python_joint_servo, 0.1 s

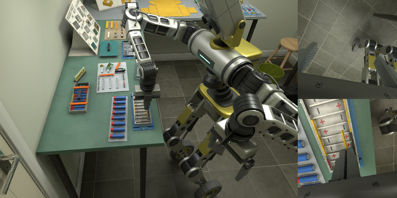R joints 107 20 -114 113 -81 69 14, 358 -43 890, 0 -1 -100, -96 30 0, 2. L joints 112 89 -82 117 -75 116 -144, 300 400 1059, 0 0 -100, 6 -100 0, 110. Torso joints 372. Base. Camera 658 625 1623, -31 -66 -68, -92 40 2
right.servo_j([1.873, 0.357, -1.983, 1.968, -1.413, 1.197, 0.251])
right.gripper.move(0.002)
left.servo_j([1.953, 1.550, -1.435, 2.049, -1.309, 2.027, -2.519])
left.gripper.move(0.110)
torso.move(0.372)
base.move(0.000, 0.000, 0.000)

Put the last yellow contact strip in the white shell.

right.servo_j([1.856, 0.304, -1.974, 1.958, -1.423, 1.185, 0.300])
right.gripper.move(0.000)
